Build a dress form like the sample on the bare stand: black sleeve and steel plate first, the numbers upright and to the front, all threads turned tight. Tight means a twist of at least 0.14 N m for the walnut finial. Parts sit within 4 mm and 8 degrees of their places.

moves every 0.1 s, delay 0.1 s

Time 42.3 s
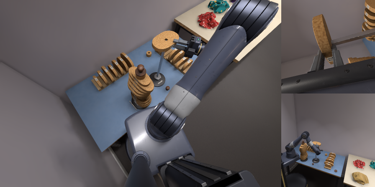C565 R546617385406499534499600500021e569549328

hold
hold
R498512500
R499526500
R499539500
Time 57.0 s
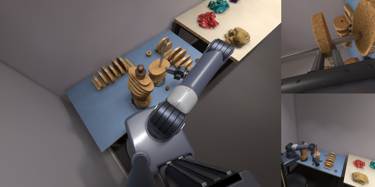C565 R546678384406500534499600500021e584595345

R498535500
R498526500
R498519500500500500510
R498510500500500500505
hold
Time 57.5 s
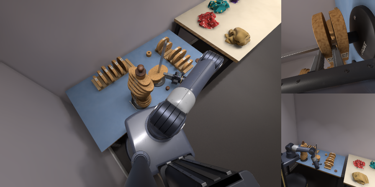C565 R546694384406499535499600500026e585613347

hold
R499499500
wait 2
R510499496
R520499492499500499513
R526500492497501496500
R526500495495502493500
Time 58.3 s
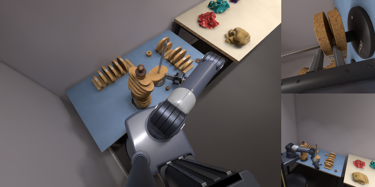C565 R550694383406500535500600500029e587613345

R527499502493503489500
R522497510491504486500
R519495517490505485500
R516493521490505484500
R513492524490504484500
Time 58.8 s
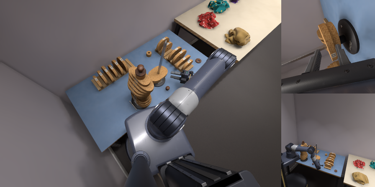C565 R562694386411524539519597485039e590602341

R513492525490504484500
R512492527491505484500
R511491527491505484500
R511490528491505484500
R511490527491505484500
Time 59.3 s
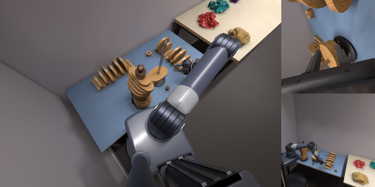C565 R570689401428558538546581464039e581583344

R511489527491505484500
R509489526492505484500
R509489527492506484500
R509490526492506484500
R510490525492506484500
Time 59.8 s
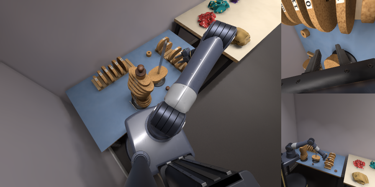C565 R575684415450580532561559448039e572576347

R509490524492506483500
R509491523493506483500
R509493522493506483500
R509496519493506484500
R508498518493506484500
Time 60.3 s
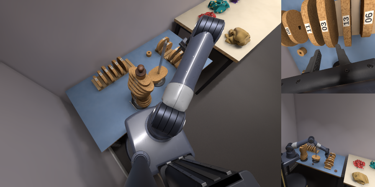C565 R581680428480595523569530434039e562575352

R507503515493506484500
R507507512494506485500
R506509507496505488500
R504509503497504491500
R502505501
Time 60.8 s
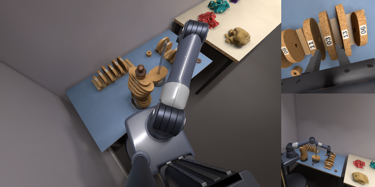C565 R585682436509599512566503425039e554583359

hold
hold
R500500498
hold
R500501499
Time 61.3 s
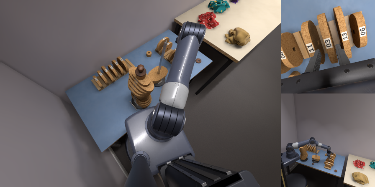C565 R586684436513599511565500424039e554585360

R502508500
R505517500500500499500
R505519500
R503516501
R501509501
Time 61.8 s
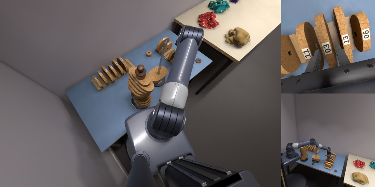C565 R588691436513599511565499424039e555590361

hold
hold
R500498499500500500461
hold
hold
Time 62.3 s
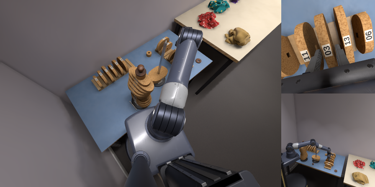C565 R588693437513599510565499424032e555593361

hold
hold
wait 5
R500499498
hold
hold
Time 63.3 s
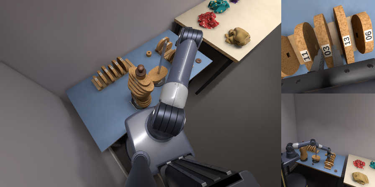C565 R588693437513599511565499424021e555593361

hold
R500487499
R500475498501500501500
R498464494505500505500
R496459489509500509500
R495453484511500511500
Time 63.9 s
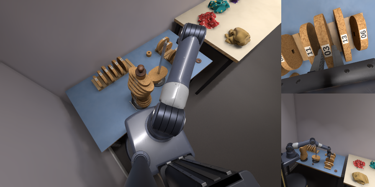C565 R588684436510599514565504424021e555584359

R492451479511501512500
R489451478512501513500
R485450478513501513500
R482450480513501513500
R479449481513501513500
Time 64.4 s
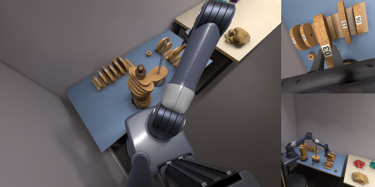C565 R582658426489593536559535427021e557556342

R477450482513501513500
R477451482513501513500
R476451483514501514500
R476452482514501513500
R475453481514501513500
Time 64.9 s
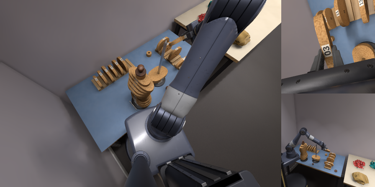C565 R569629416468573560544567440021e551535320

R476455481514501513500
R475458479515500513500
R475461476515500512500
R476469472515500512500
R476477468515500512500
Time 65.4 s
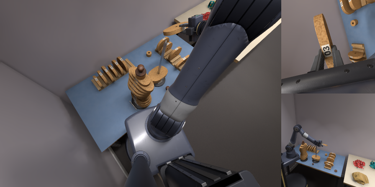C565 R557608406457549576527587459021e545527306

R476488463516500511500
R477498461516500510500
R480508463515500510500
R482515468514499510500
R488518479512499507500
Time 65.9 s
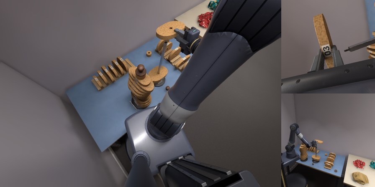C565 R545603386451516586508599487021e543524299

R494517489509500505500
R498510496504500503500
hold
hold
R499500500
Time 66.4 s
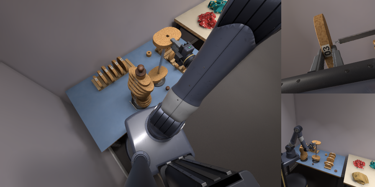C565 R541610380451500587500600500021e552530308

R499501500
R499508500
R499515500
R500515500
R500513500
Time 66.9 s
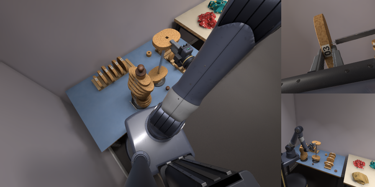C565 R541613380450500587500600500021e554532311

R500510500
R499509499
R499507499
R499502499
hold
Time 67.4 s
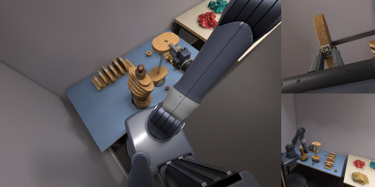C565 R541618380451500587500600500021e558536316

hold
R499512499
R499525499
R499537499
R499545499
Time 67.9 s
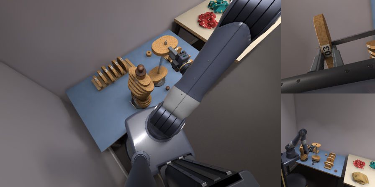C565 R541625380451500587500600500021e562540321

R499550499
R499550499
R499551499
R499551499
R500551498499499500500
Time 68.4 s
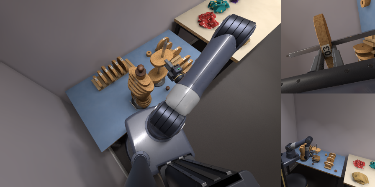C565 R541653380451500587500600500021e576566338

R499551499
R499549498
R499547498
R499540499
R499532499
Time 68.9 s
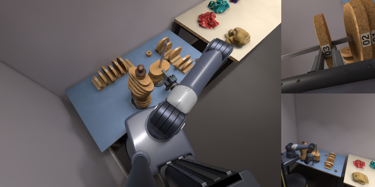C565 R541679380451500587499600500021e583595346

R499523499
R499517499500500500510
R499509499500499500505
hold
hold
